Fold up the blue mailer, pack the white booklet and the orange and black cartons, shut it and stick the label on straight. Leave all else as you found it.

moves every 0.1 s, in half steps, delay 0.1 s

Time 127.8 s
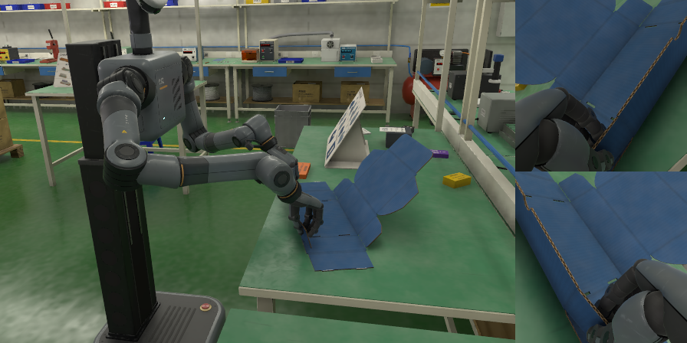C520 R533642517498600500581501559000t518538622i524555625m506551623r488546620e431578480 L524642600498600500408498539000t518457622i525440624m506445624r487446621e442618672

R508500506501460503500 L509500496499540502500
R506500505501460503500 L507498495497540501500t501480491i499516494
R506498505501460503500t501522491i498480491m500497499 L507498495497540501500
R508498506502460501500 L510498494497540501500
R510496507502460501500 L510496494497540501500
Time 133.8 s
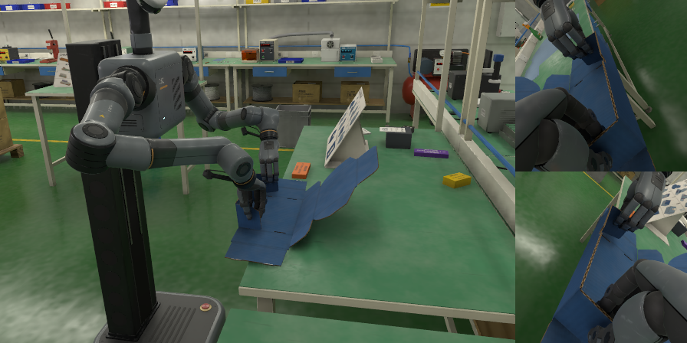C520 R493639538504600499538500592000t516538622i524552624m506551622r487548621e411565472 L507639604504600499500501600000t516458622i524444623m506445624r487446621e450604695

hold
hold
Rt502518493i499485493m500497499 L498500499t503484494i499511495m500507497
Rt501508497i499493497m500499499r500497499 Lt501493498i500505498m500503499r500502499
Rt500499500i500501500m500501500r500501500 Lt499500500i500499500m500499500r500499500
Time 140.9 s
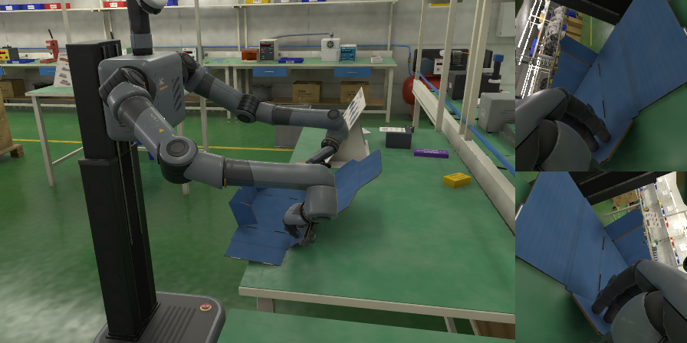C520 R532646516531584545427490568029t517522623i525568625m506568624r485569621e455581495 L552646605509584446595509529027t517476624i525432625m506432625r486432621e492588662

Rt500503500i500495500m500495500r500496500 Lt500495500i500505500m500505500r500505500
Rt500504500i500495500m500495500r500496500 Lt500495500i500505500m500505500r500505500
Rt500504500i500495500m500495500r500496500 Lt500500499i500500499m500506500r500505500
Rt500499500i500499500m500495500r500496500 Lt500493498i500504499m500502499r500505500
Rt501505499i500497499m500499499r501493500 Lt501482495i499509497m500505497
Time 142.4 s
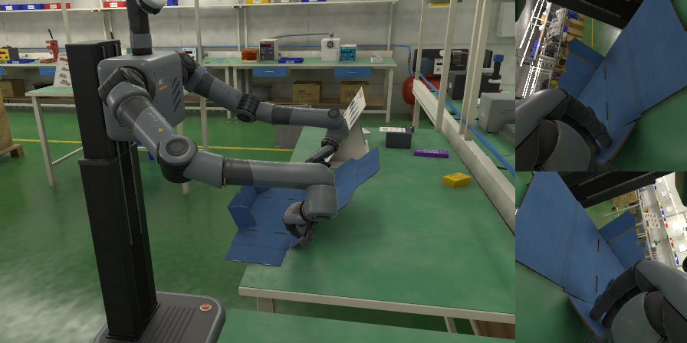C520 R532645516531584545427490568016t516529623i525561625m506562624r487557621e455581495 L552645606508584446595510529015t516469623i525438624m506437625r486442621e492588662

R496502503499500497500t502515496i499491497 L496502498499500497500t504478492i499514495m500510496
R493500501500498496500 L494502499500500496500t504477492
R490498502498498495500t502517495i499490496m500493498r500498499 L491500500500500496500t504476491i499515494m500512495r500501500
R489498503497498496500t502517495i499489496m500492498 L491500500498500495500r500504499
R489498503499498497500t503517495i499488496 L490502502
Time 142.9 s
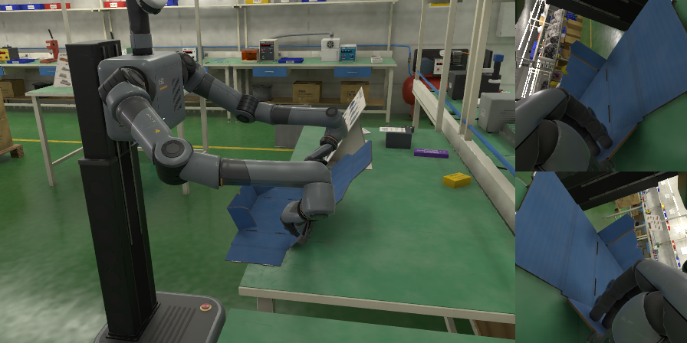C520 R530644517532583545426493566011t516533622i525559624m506561624r487557620e452582492 L550644606508583445596508527010t516465622i525440624m506437624r486443621e490590665

R490500502499498497500t503517494i499488496m500492497 L491502500500502496500t504480493r500505498
Rt503517494i499488495m500491496 L496504500
Rt502517494i499487495r500499500 Li499514495m500511496
Rt502518494i499486495m500490496
hold
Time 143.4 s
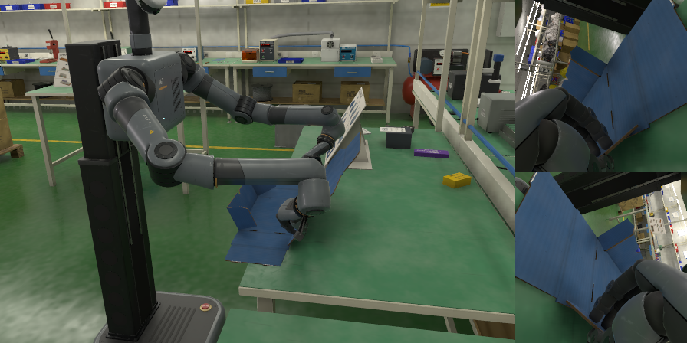C520 R528643517533583546424494565006t517536621i524557624m506560624r487555620e450582491 L548643606509582444596507525005t517462621i525441623m506439624r487444620e489591667

Rt503520492i499485494m500489496r500498499
hold
R498508499498504499500 L502508501502494496500
R479506505496516494500 L480506503502482492500
R457504514495530488500 L456506507501468489500
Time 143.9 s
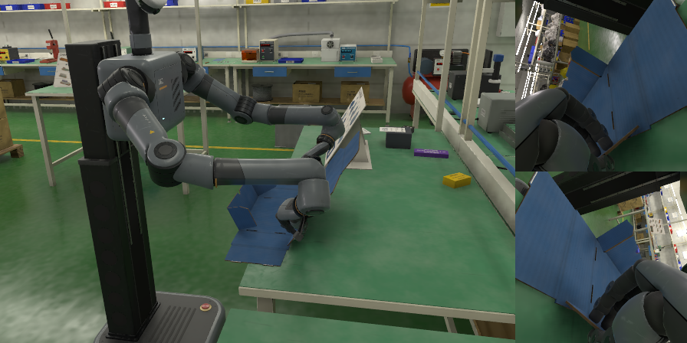C520 R528642517534582546425494566005t516536621i524557624m506559624r487555620e445582488 L548642606511582444596506527005t517462621i525442623m506440624r487445620e486593671

R451506517494538490500 L449506508501462489500
R459508515496540495500 L457508505501460494500t503482493m500509496
R476512512498540499500t505520493i499490496e423492474 L473512500501458498500
R483512511500540500500 L481512497502458501500t504482493i499508497r500505498
R485514512499540502500 L481514497501460503500t505481493
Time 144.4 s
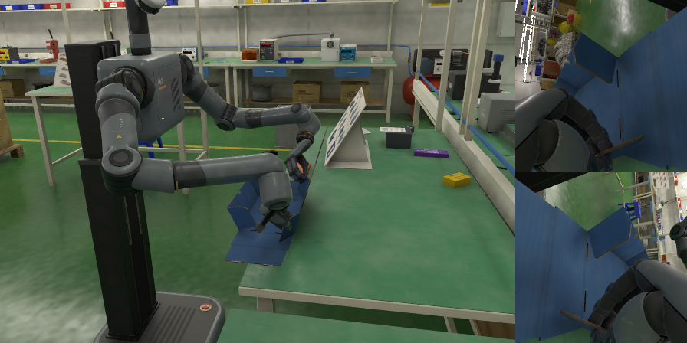C520 R519641521552580529451500587001t514537621i524551622m506556624r487557620e422582479 L538641606535580451582500558000t515461621i524447622m506443623r487443620e466603685

R486514515499540502500 L482514495501458503500
R488516514499542502500t507521492i499492497m500492497r500495498 L486514493501458503500t506480492m500509496
R493516514501542503500 L487516491501458503500
R494518515501542503500 L488516489501458503500
R494518515501542503500 L489516490503458504500
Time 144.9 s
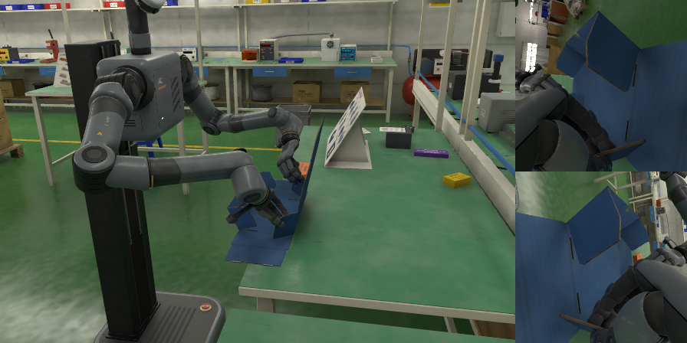C520 R515640525559580511481501598000t514537621i524551623m506556624r486558620e411579477 L533640604548580464559500581000t514461622i524448622m506443623r486441621e455607688

R497518514500542504500 L492516489503456504500
R501518516500542504500t509521492i500494497m500491496 L494516486501456503500t508479492i500505498r501508496
R501518516501542503500t506522491i499491496m500492497r500497499 L496518487500458504500
R503518517501542503500 L497516487500460504500
R503516515501542503500 L497516492501468503500m500510496r500508497
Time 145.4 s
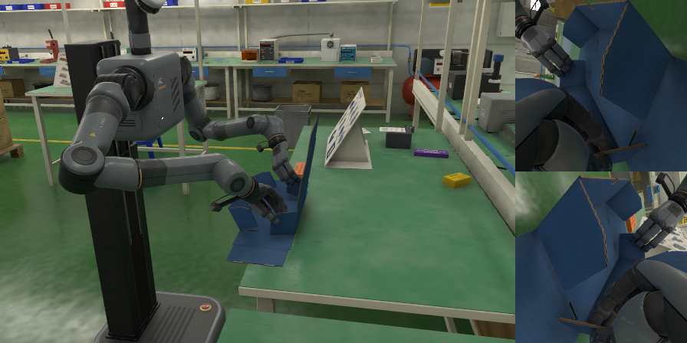C520 R513640530559580490516500599000t514537621i524550622m506556624r486560620e404581478 L529640601558580484527500596000t514461622i524448622m506443623r486440620e443613684

R503514515501544503500 L499514497501476503500
R505514516501544503500
R507512517501544503500
R508512515501544503500
R507512513501542503500
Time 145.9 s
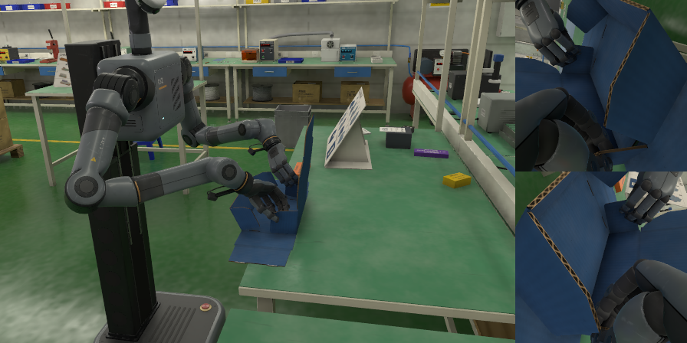C520 R514641535552580471550499587000t513537621i524549622m506557625r486562621e397602495 L528641599560580493512500599000t515461622i524448622m506443624r486439620e437616679

R509512514500542504500
R512512513500544504500
R512512511501544503500e511544593
R513512509501544503500 Lt509479491i500504499r500507497
R513514509501544503500
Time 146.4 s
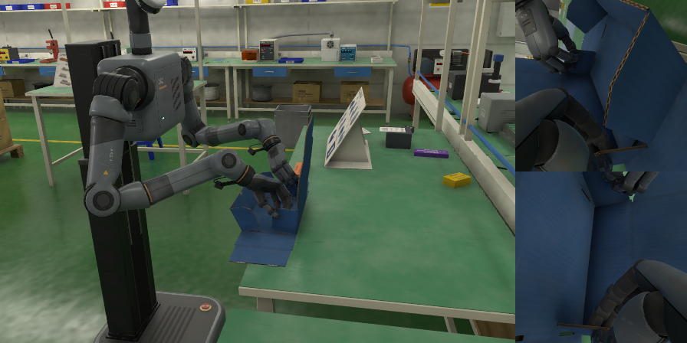C520 R516641541537580453579499561000t513537621i524549622m506557625r486563621e399618522 L528641599560580492512500599000t515461622i524448622m506443624r486439620e437616679

R514512507501544503500 L507512504501494503500
R518512505501544503500e534514556 L507512504501490503500
R519512503501542503500t508521491i500494496m500490495e540510541 L506512501500486504500
R513512500501532503500 L503512495500476504500m500511495r500506498
R507510495501520503500 L503512490501466503500
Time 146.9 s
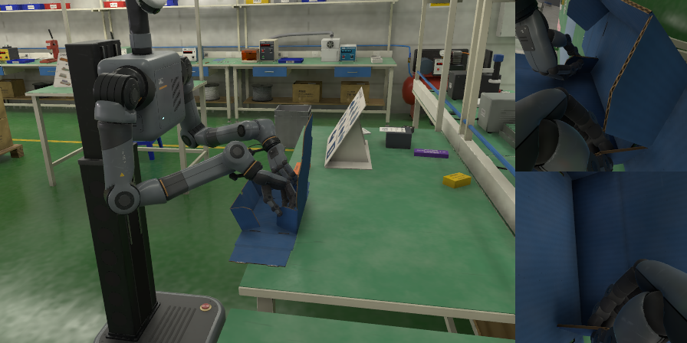C520 R519641544520580444594499533000t513537621i524549622m506557625r486563621e406621534 L528641598560580494508501600000t515461622i524448623m506443624r486439619e436617677

R499510488501498503500 L502512487501458503500
R491510482501478503500 L501512485501456503500e466514435
R487508478501468503500 L501512485500456504500e483508453
R487508478501466503500 L503510486500456504500e500506469
R488508480502466501500 L506510485501456503500e511504474
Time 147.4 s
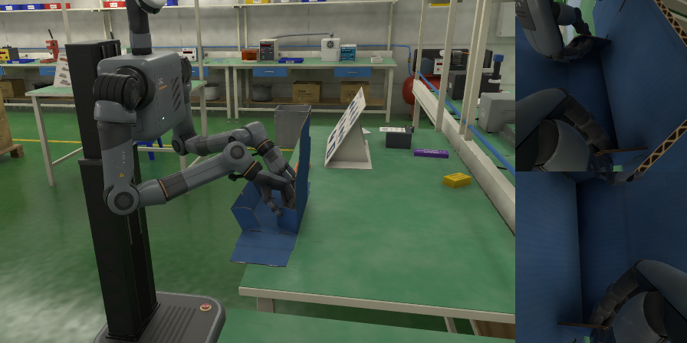C520 R518641544525580446591500542000t514537621i524549621m506557624r486562621e404620530 L527641593558580513477501597000t516461622i524448623m506443624r486439619e429621664

R489506481502466501500 L507510486501456503500e520502474
R489506481501464503500 L507510486498456504500e528500476
R489506481499464502500 L509510487498456504500t508478491i500505499m500512495e534500477
R492504480499464502500t505522491i499492497 L510510485499456502500e544498475
R494504481501464503500 L512510486499456502500e551494475
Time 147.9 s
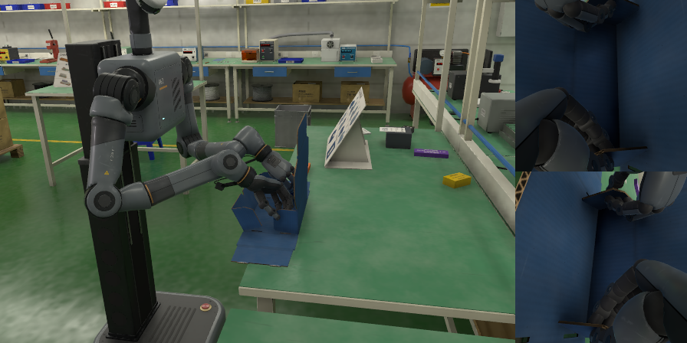C520 R516642540542580458571500570000t514538621i524550622m506556624r486561621e398614512 L528641588549581533443500582000t516461622i524448623m506443624r486440619e436621658

R496502482501464503500 L512510486499458502500e554490474
R496502482501464503500 L511510488498460504500e552488473
R495504484501462503500 L508510493498472504500t509477490i500505498m500512494r500502499e533492479
R493506483501462503500i499490496 Le513498488
R492508485501462503500
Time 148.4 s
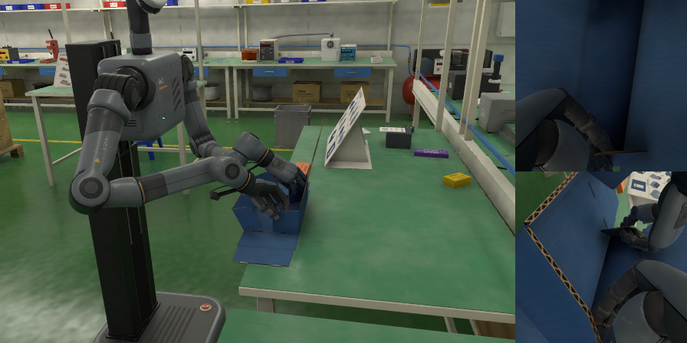C520 R515641536554580474542500591000t514538621i524551622m506555624r486559620e400599491 L530641585538580547421501561000t514462622i524449623m506443624r486439621e449619652

R492508485501462503500
R493508483501462503500
R493508483501464503500t506522491i499487495m500492497 Lt511477490i500503499r500504498
R493506487501478503500
hold
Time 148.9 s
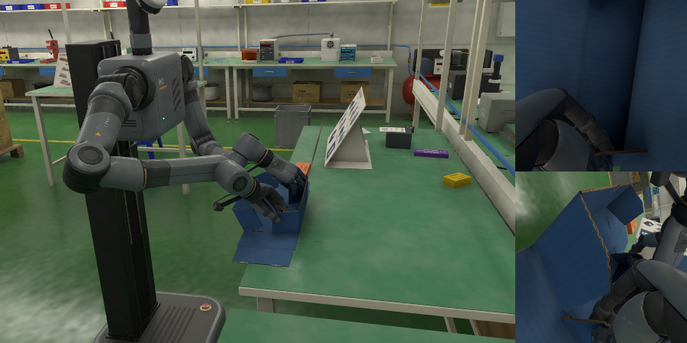C520 R514641533560580495509500600000t514538621i524551623m506554623r487557620e408577476 L530641585538579547421502561000t514462622i524449623m506443624r486439621e449619652

hold
hold
L501510507498508508500e507498522
L497510514498522508500e507496548
R497506501499498502500 L495510518499528506500
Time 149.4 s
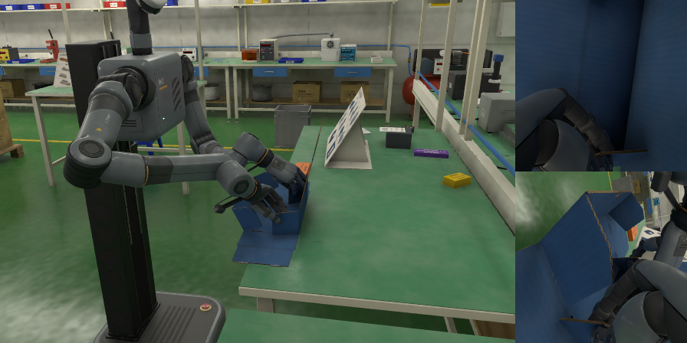C520 R514641533560580497505500600000t514538622i524551624m506553624r487557620e409575475 L529641585541580544425501566000t516462623i524449623m506443624r486439620e450619658

R497506501 L497510519500530504500t510477490i500504498r500507497
L497508519501532503500
L496506521501534503500
L495506522501534503500
Rt506523490i499487493m500494497 L496506521499534502500i500507497r500503499
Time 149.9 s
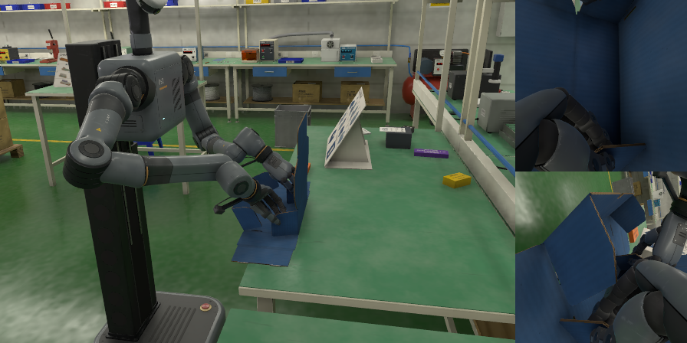C520 R513642533559580497505500600000t514538622i524551624m506553624r487557620e409575475 L528641588550581531447500585000t518460622i524447624m506445623r486442619e449617670

L499504520499534502500
L499504520500534500500t506479491
L502504519500534500500
L503504517500534500500
L503502517500534500500
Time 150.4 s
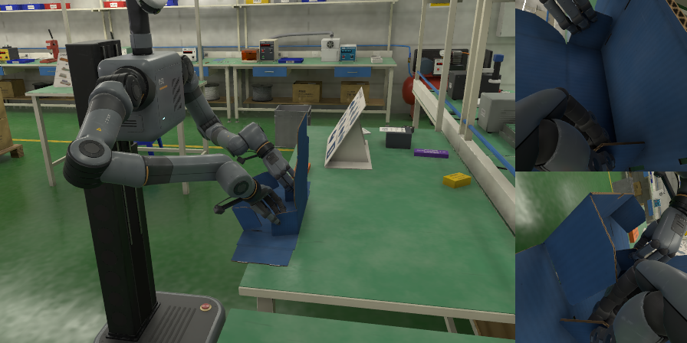C520 R513642533559580497504500600000t514538622i524551623m506553624r487557620e409575475 L527642592557581513477500597000t518460622i524446624m506445623r486443618e452610686

L503502517500534500500
L503502517500536500500t505480491i499510496r500502500
L503502517500536500500
L503502517499536502500
L503502515499532502500t504480491i499512496m500511495r500502500
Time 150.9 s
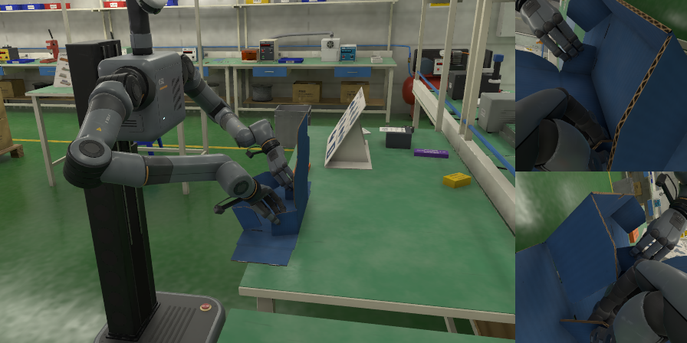C520 R513642533559580497504500600000t514538622i524551623m506553624r487557620e409575475 L528642595559581494510500600000t519459622i524445624m506445623r487444618e461595699

L503502513500520500500i499513495m500511494r500499501
hold
hold
hold
Rt503512496i499493497m500497499 Lt502489496i500506497m500506497
Rt501500500i500499500m500499500 Lt501500500i500501500m500501500
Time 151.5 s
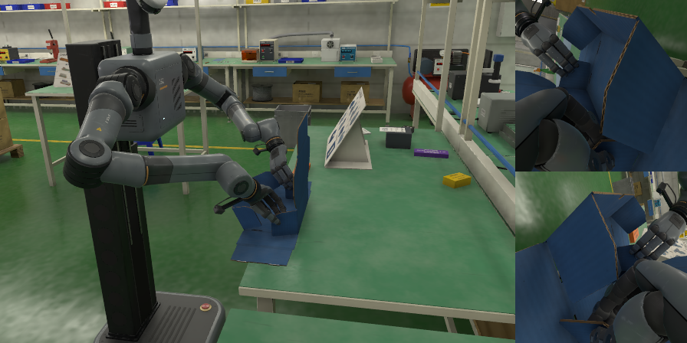C520 R513642533559580497504500600000t514538622i524551623m506554624r487557620e409575475 L528642597557581485525500597000t518459622i524445624m506446623r487444619e467586704

Rt500499500i500501500m500501500r500501500 Lt500501500i500499500m500499500r500499500
Rt500499500i500502500m500502500r500502500 Lt500501500i500499500m500498500r500498500
Rt500499500i500503500m500503500r500503500 Lt500502500i500498500r500497500
Rt500498500i500503500m500503500r500504500 L500500500t500502500i500497500m500497500r500497500
Rt502491500i501511501m500510500r499509501 Lt500510500i501491500m500491500r499491501
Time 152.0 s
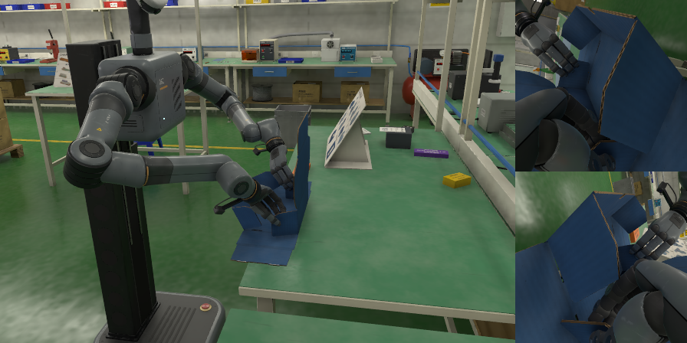C520 R513642533559581497505500600004t513534622i524554623m506557624r486560620e409575475 L528642597557581485525500597003t518463623i524442625m506443624r486441619e466586704

Rt503486501i501515501m500512500r499513501 Lt499515501i501486500m500488500r499487501
Rt503483501i502520501m500516500r498517501 Lt499519501i502484500m500487500r498482501
Rm500513501r499511501 Lm500487501r499489501
Rt501495500r500505500
Rt500499500i500503500 Li500498500
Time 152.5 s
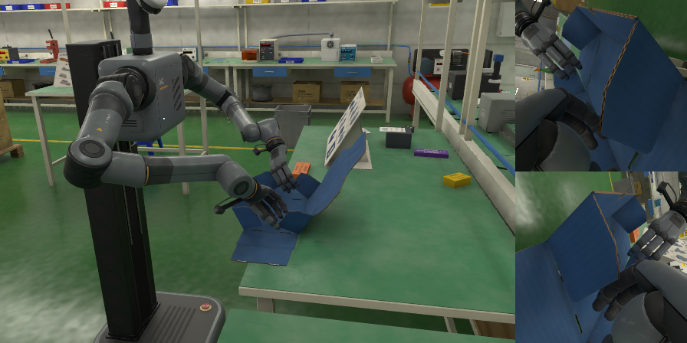C520 R513642533559581497505500600041t517517623i526575625m506575625r485577621e409575475 L528642597557581485525500597040t517482624i526425625m506426624r485423621e466586704

Rm500501500
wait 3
R498498499 L499498502
R496494500 L494492504500502500500
R487478500 L481476511500508500500
R470454501500498500500 L465454520502514501500
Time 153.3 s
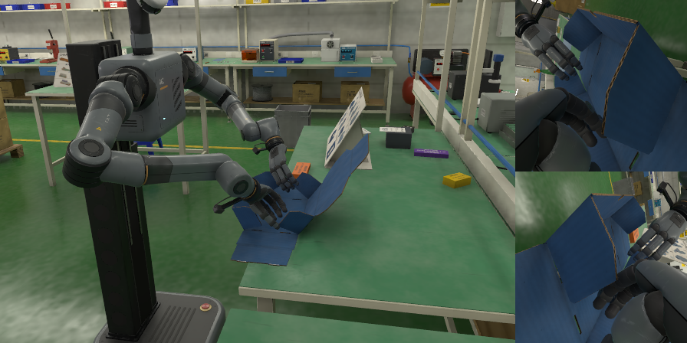C520 R513641533559581497505500600043t517517623i526576625m506577625r485577621e409575475 L527641598557581484526500596044t517484624i526424625m506423625r485423621e466585704

R460440491501496507500 L459442524502510505500
R460440473503496517500 L461446514501496507500
R466446449505498525500 L470458501503484513500
R470454426509498531500 L479468489503472515500
R471468416515498532500 L483474485503466515500
